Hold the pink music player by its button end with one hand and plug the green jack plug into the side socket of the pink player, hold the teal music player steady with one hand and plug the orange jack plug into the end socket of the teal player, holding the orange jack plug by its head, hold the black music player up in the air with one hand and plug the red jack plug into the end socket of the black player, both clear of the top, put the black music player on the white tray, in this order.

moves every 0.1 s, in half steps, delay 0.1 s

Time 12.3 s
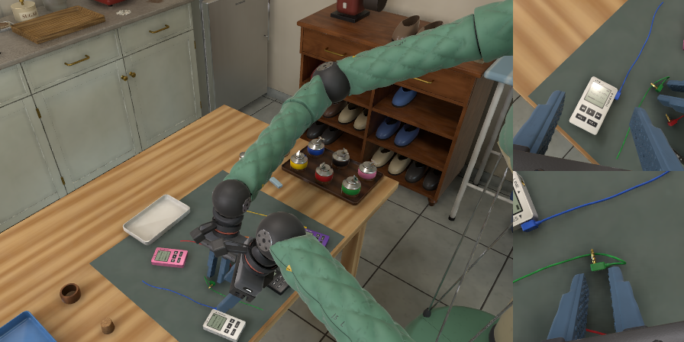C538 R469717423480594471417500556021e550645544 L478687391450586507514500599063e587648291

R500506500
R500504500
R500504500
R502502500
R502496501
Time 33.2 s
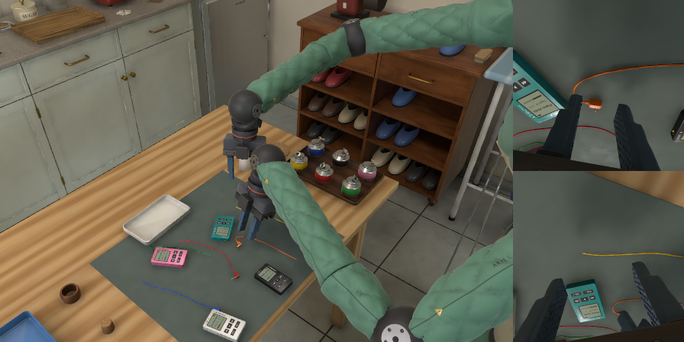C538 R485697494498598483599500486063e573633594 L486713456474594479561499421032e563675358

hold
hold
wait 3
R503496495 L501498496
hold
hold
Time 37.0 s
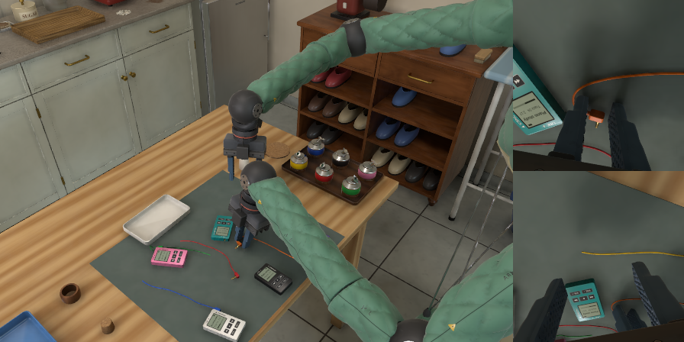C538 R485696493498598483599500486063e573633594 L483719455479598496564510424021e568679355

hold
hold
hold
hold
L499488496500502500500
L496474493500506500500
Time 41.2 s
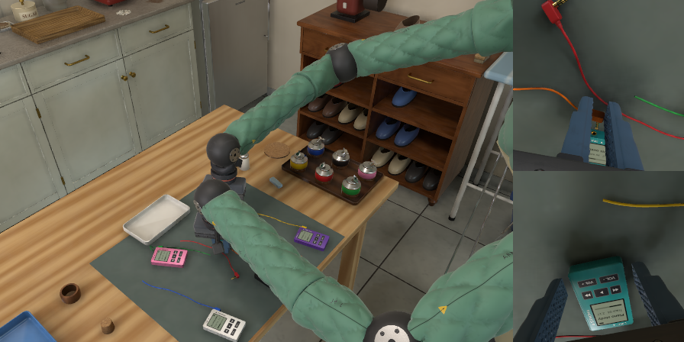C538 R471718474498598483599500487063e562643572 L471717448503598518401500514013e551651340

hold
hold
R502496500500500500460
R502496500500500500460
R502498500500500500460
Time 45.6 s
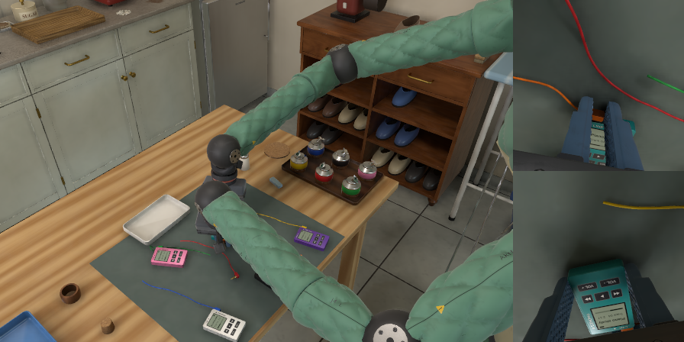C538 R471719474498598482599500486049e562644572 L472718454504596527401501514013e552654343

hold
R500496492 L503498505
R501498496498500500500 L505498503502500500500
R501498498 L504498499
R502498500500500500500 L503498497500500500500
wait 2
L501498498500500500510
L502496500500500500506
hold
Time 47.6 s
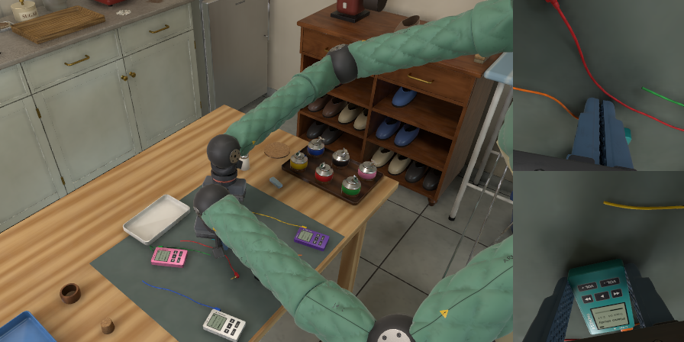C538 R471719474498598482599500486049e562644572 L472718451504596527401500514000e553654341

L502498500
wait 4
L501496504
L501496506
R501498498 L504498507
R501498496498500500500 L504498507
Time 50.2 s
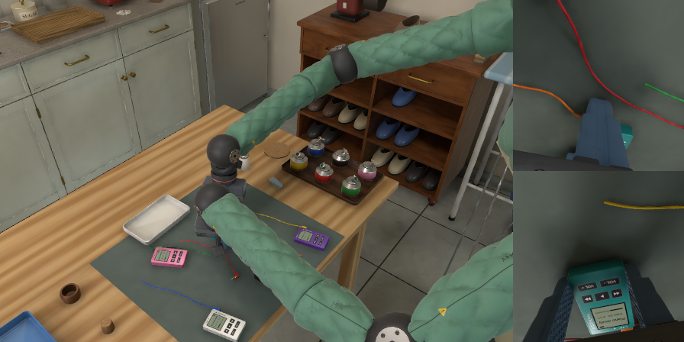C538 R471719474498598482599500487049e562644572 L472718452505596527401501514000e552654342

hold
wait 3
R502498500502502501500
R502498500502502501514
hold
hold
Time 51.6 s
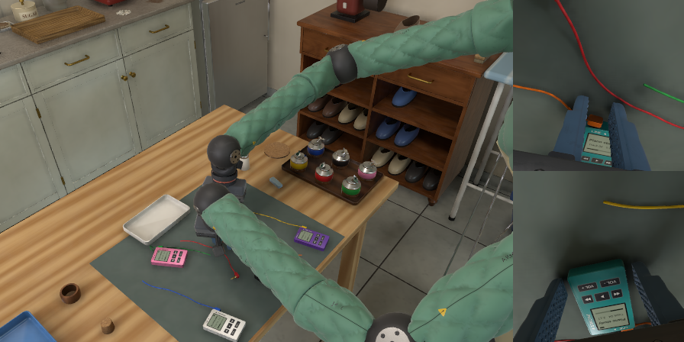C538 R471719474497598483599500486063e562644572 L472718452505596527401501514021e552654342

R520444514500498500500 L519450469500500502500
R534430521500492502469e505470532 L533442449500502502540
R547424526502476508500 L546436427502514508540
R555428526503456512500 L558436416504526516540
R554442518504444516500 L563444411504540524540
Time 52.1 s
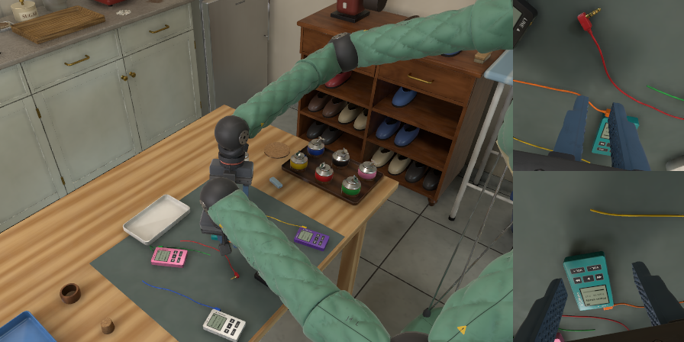C538 R477704478496598483600503494055e565637581 L478706442503596527402498518022e556649328

R545454508505438519500 L564452415503552528519e552466399
R536470498505434519500 L557462427502558533500e549464412
R528476489507434519500 L549470437500560533500
R522484478509436519500 L544478451498558533500
R518490471509436519500 L540484460496558536500
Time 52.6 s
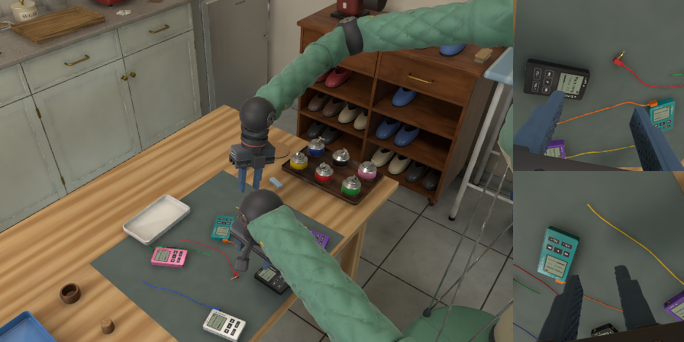C538 R488693480488598483586519548032e569630591 L493694421490595531424473559063e571640301

R514494464510436518500e479488482 L536490471494558536500
R511498458511436520500e473488473 L532494478492558537500
R506502449511436520500e469492464 L528500487491558539500
R501508444513438520500e465496457 L523504494488556538500
R497514435515438519500e458496444 L519510504486556538500
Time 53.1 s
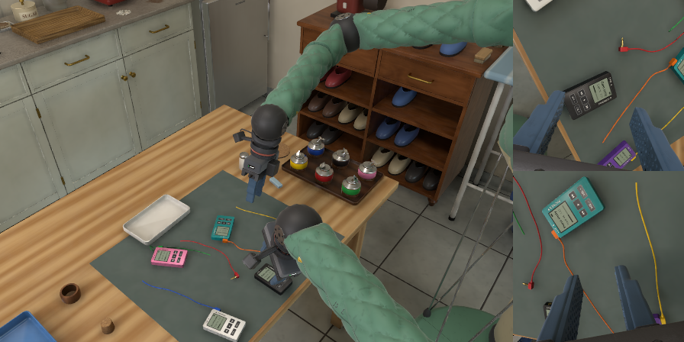C538 R491693469481597484539523589032e565626588 L502692413476591535477460589063e582634287

R494520430515438519500 L514514509485554541500
R489524418515438519500 L515520519483552541500
R487530409515438519500 L512526524481552541500
R487538409517444519500 L509534531479552540500
R486542413514454515500e458508409 L508544535478548538500
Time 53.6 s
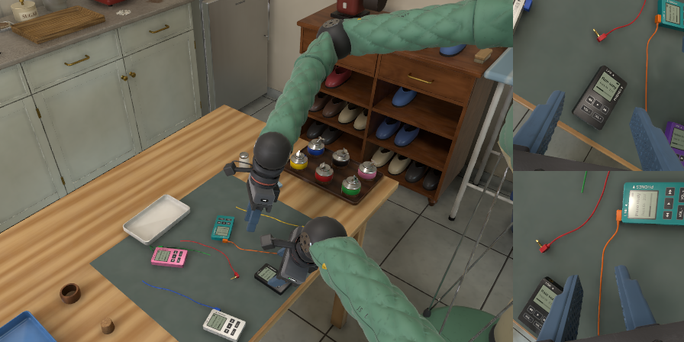C538 R488700449474595484480511597032e553626572 L505698416461584538536476590063e585634285

R490544424509466510500 L510550533483536531500
R494542442506480507500 L512554524489524521500
R499538463503490503500 L511546514493512512500
R501528479 L512534505
R504516493 L509518502500500500500
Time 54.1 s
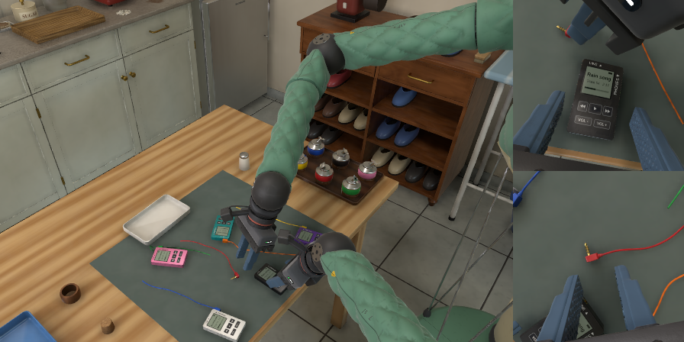C538 R485712430470594485454500589032e546629554 L507711423453579539564500577063e584640289

hold
hold
hold
hold
L500496500
hold
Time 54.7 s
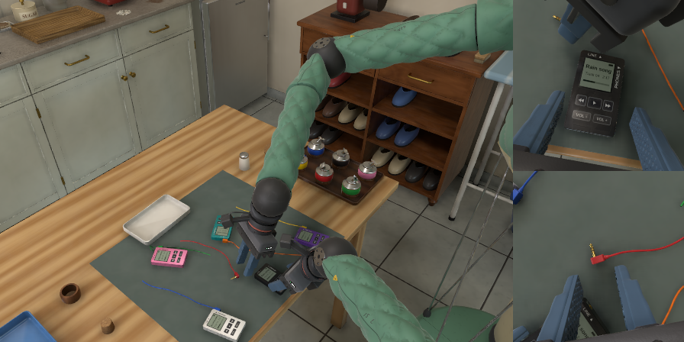C538 R486714429470594484454500589032e546631553 L508714422453579539564500577063e585641289

R503496505
hold
hold
hold
R505482503 L508484498
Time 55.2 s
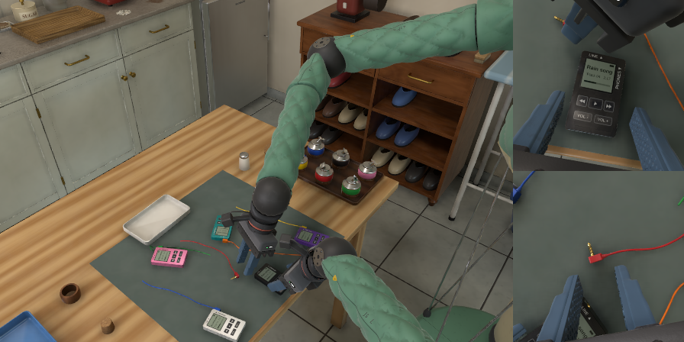C538 R486714430470594484454500589032e547631553 L508714422453579539564500577063e585641289

R505468505500498502500 L509470496
R500474502499490502500 L499470502
R496494499499482502500 L484480512
R492514500500486502500 L483502514
R494524499500494500500e498512484 L490520509
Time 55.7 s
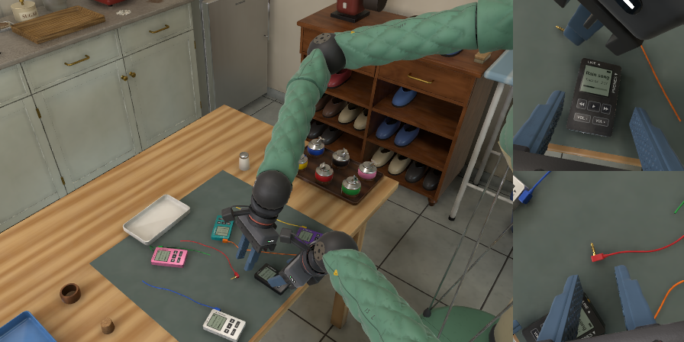C538 R486710430470594482448500585032e547629555 L507709423453579539564500577063e584639289

R500518500e497506486 L499518502
Re498504490 L502504501500502502500
hold
hold
hold
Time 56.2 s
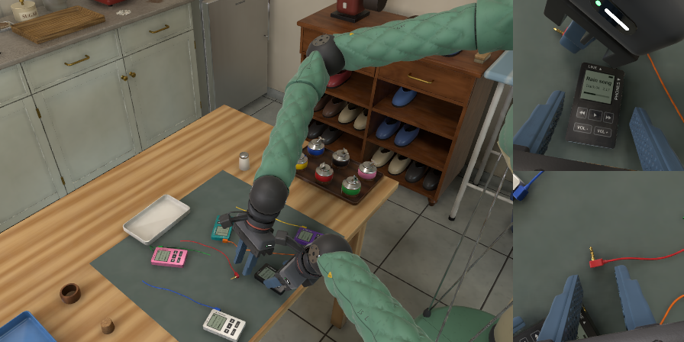C538 R485714430470594481446500584032e546629554 L506712424453579540565500576063e583641290

hold
L500498502
R502498500
hold
hold
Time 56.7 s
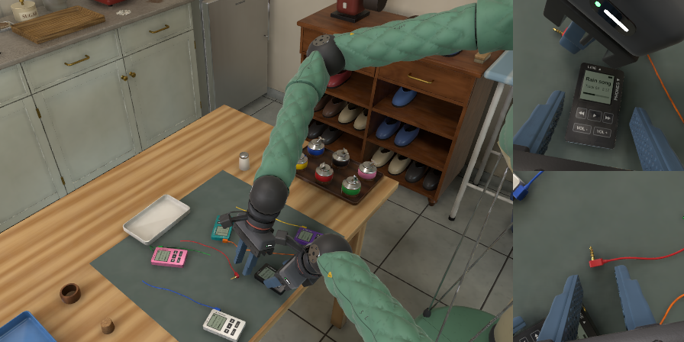C538 R485714430470594481446500584032e546629554 L506712424453579540565500576063e583641290

hold
R502498501500500500489 L500498502
L500504502
L502508501
R500496502 L502508501500498500500
R500498502 L502508501
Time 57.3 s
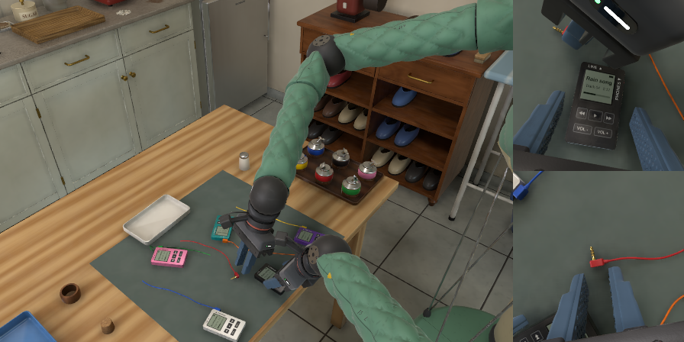C538 R485714429471594481446500584021e546629554 L505713424453579540565500576063e583641290

R500502500 L502508501
R500508500498498500500 L502508501
R500508500 L502506501
R498508500 L502506501
R498506499 L502504501
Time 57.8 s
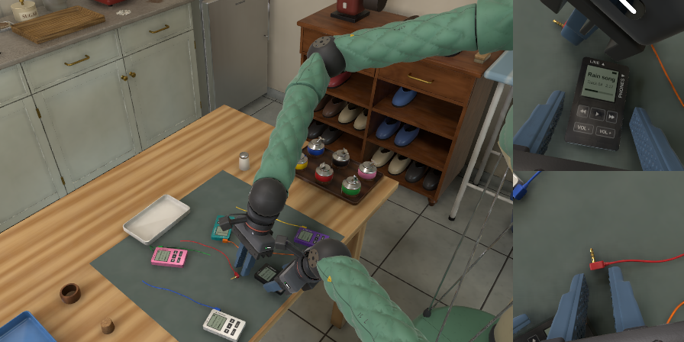C538 R484716429471594480445500583021e547631553 L505716424453579540564500577063e583643291

R498506500 L502502501
R500504500
R500504500
R500502500
R500502502
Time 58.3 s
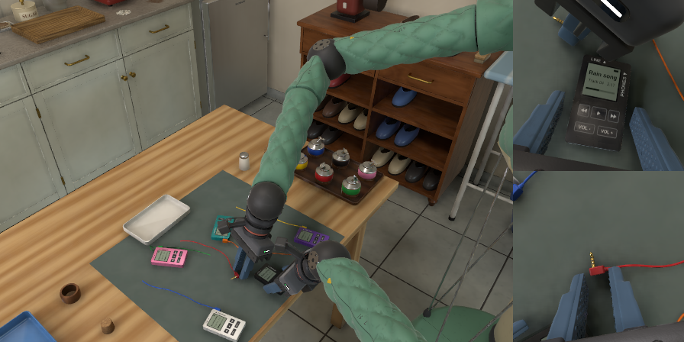C538 R483718429471594480445500583021e547632552 L505717423453579540564500577063e584643291

R500502502 L502498501
R500502500
R502496501
L500496502
hold
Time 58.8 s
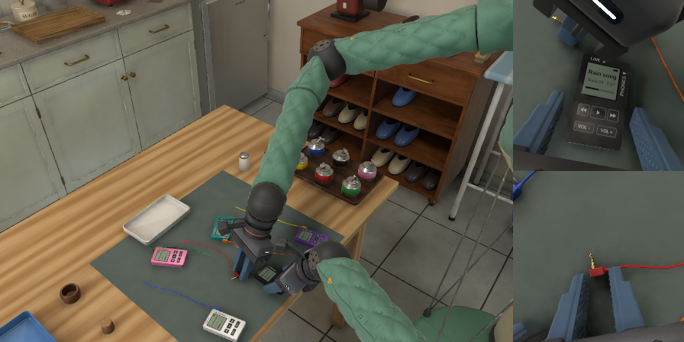C538 R483719429471594480445500583021e547632552 L506717423453579540564500577063e584643291

hold
hold
hold
R502500501500500500479 L502498501500500500460
R500502502 L502498501500500500460
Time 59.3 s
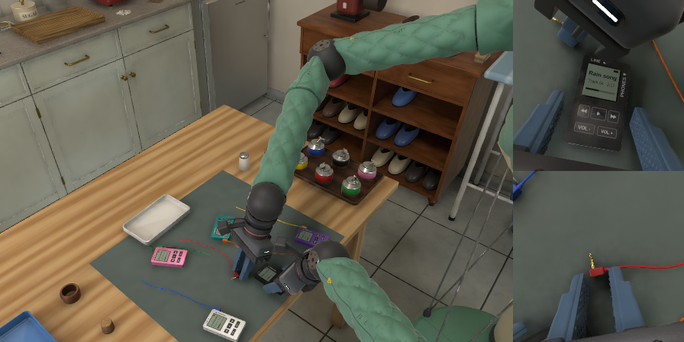C538 R483719429471594480445500583021e547632552 L505717423453579540564500577063e584643291

R500502500 L502498501500500500460
L502498501500500500490
L500498502500500500490
L500498502500500500490
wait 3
R502502501
hold
hold
R499488506
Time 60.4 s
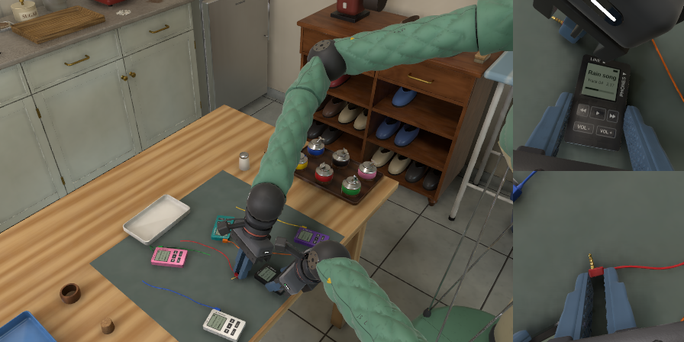C538 R483719428470593480445500583013e547632552 L505717423453579540564500577049e584643291

R496474511
R490454525500496500500
R483442541502490500500 L502496501
R475436561505478497500 L501486504
R469434577509462496500 L500472508
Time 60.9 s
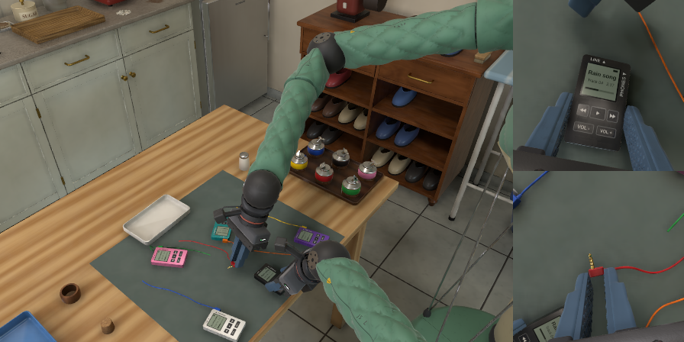C538 R480711433471594480442500581013e547627557 L505717423453579540564500577049e584643291

R462430589511448495500 L495454515
R461434594511438493500 L490440529
R462438593511434493500 L478428553
R464442591509430494500 L467422576
R465448586504430493500 L460424590
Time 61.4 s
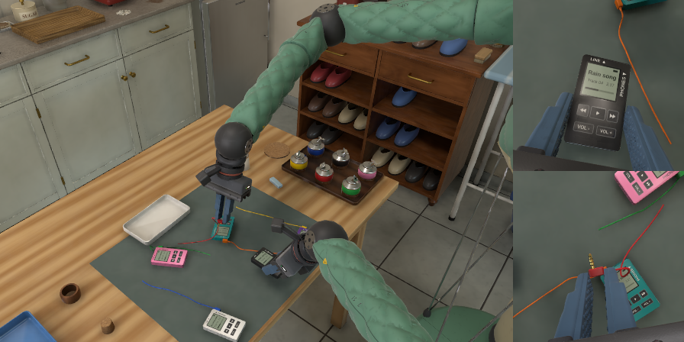C538 R471694456486597479411497545013e548612570 L502705430453578540564499577049e578640294

R465450586503430493500 L454428599
R469452585501430494500 L451432606
R470452583497430495500 L454434608
R470452583495432495500 L453438606
R470452583493432496500 L451438606
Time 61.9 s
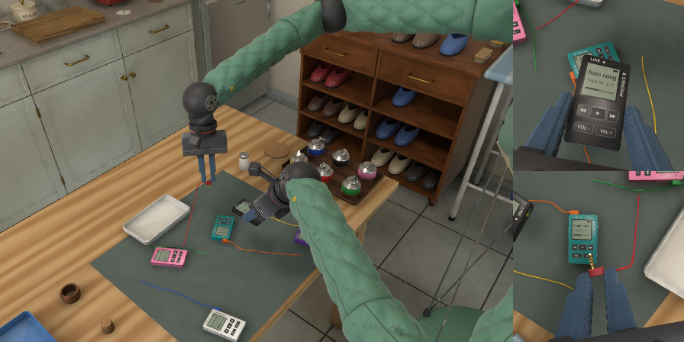C538 R461682479506597477402502483013e551605576 L490687456453579540564499577049e558637315

R474454580491432496500 L452438608500500502500e436492612
R476458573489438496500 L453438606
R482462562491448496500 L459442594
R489466550493460496500 L464446581
R501472531496476499500 L474458555
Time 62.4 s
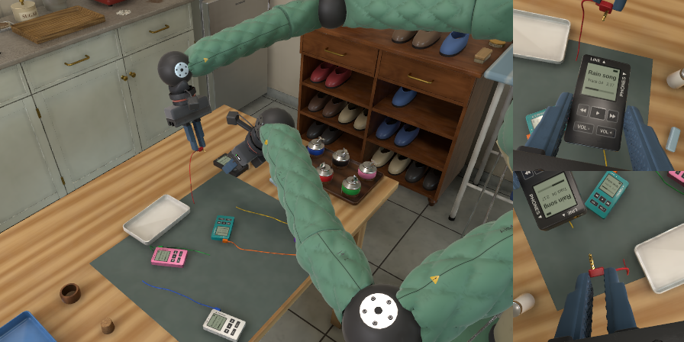C538 R454671499523594476427501432013e551602577 L477672484453579540564500577049e542633342

R508480515498488500500 L486470534
L494480516
hold
R503496497
R501496498500500500500
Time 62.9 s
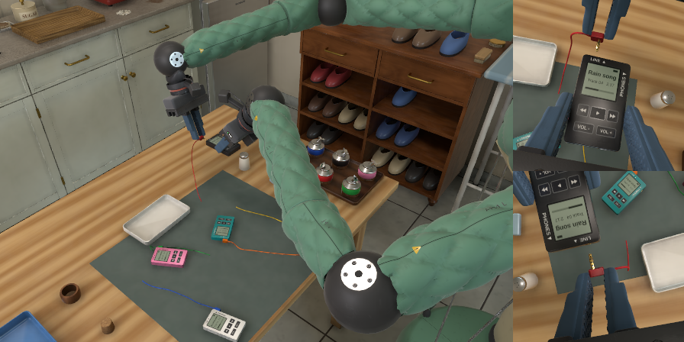C538 R454667504527594477435500424013e551601578 L473666493452578540564500577049e537629351

R502496500
hold
R503496497
R503496495 L505496495
R503496495
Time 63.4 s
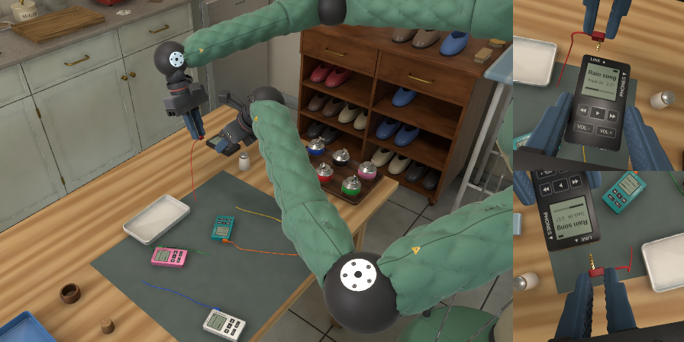C538 R454667504527594477435500424013e551601578 L473666493452578540564500577049e537629351

hold
R503496497
hold
hold
L501496498
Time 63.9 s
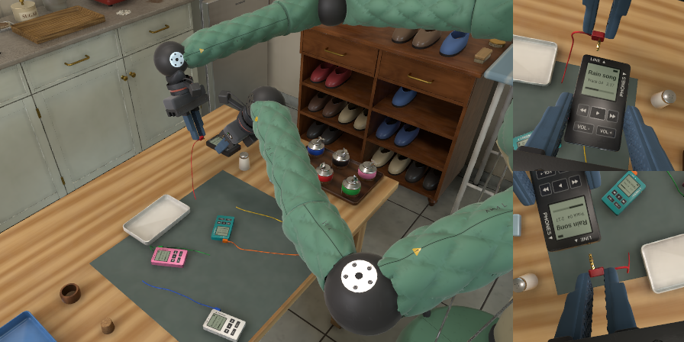C538 R454667504527594477435500424013e551601578 L473666493452578540564500577049e538630351

hold
hold
hold
hold
R505496495
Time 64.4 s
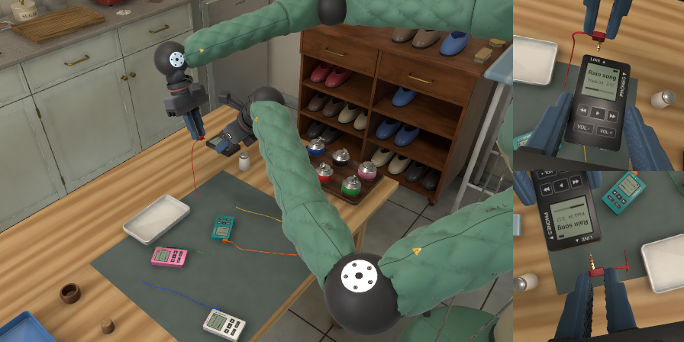C538 R454667504527594477435500424013e551601578 L473666493452578540564500577049e538629351

R506496490500498502500
R506496490
R506496492
R507496494
R507496496
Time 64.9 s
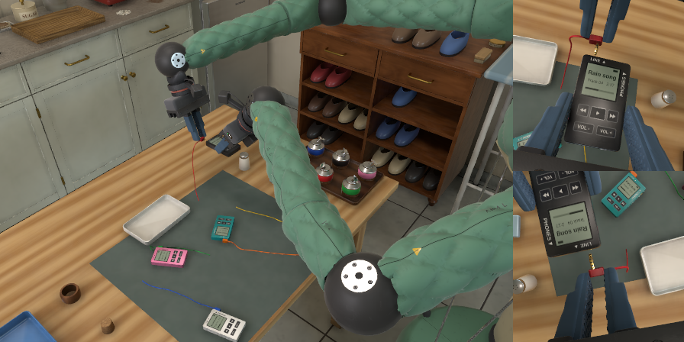C538 R455667502526594477436499423013e551601578 L473666493452578540564500577049e538629351

R507496496
R507496494
Re489502480
R505496495
hold
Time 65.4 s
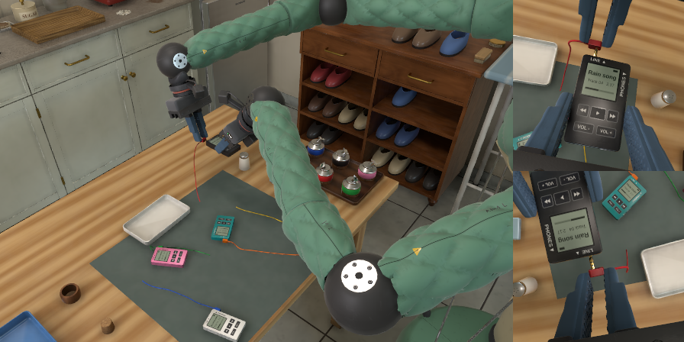C538 R456667502526594477436499423013e551600579 L473666493453578540564500577049e538630351

R505496497
hold
hold
R503496497
R505496495
R508496492
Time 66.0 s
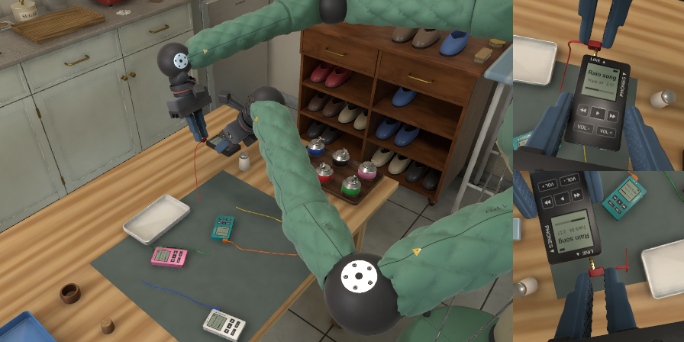C538 R457667501526594477436499423013e552600579 L473666493453578540564500577049e538630351

R510496491498500499500 L500496500
R510496491
R511496493 L499498502500500502500
R510496491
R510496491 L498496500502502501500
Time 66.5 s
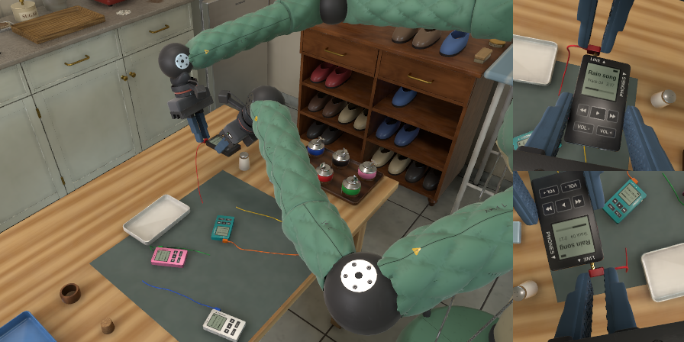C538 R458667501526594477436499423013e552600580 L473666493453579540564500577049e537630351

R512496489 L496496501
R512496489 L495496503503500503500
R512496489
R508498492497500497500
hold
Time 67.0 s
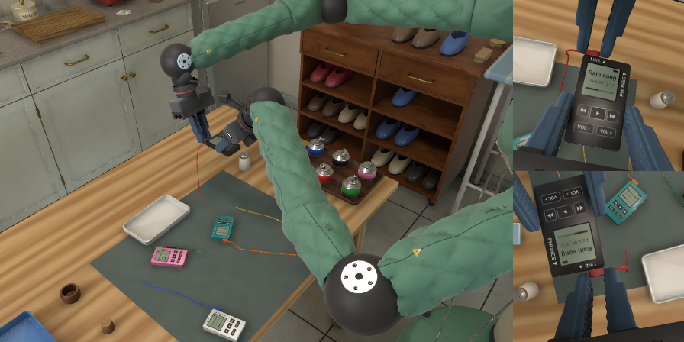C538 R459667500526594477436499423013e552600580 L473666493452578540564500577049e538630351

R505498495500500498500 L498496500500500502500
R503496495 L500496498500500500500
R501496498502498500500 L503496497
R500498500502498501500
L503496497
